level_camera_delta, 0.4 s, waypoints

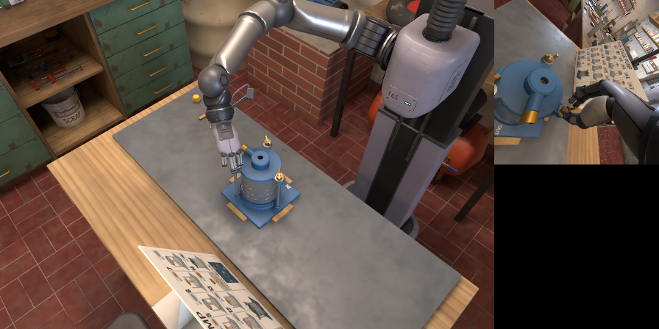R -53 712 576, 0 100 1, 26 1 -97, 17, tips 13 25 104, 20 54 105, 5 55 106, -8 34 55. Base. Camera 1755, -2 78 62, 100 3 0

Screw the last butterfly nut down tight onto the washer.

R501504501500603500499t500500500i500499500m500497499r500500500 B500500500
